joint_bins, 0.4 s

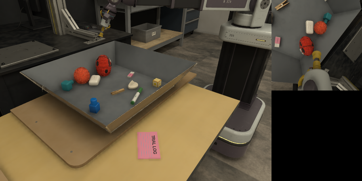R joints 38 93 136 160 4 -69 86, 732 -515 237, 36 -21 -91, 75 -52 42, 40. Torso joints 480. Camera 1387 268 519, -65 -55 -52, -64 77 -1

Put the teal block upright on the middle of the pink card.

118 114 146 146 123 176 157 255 128
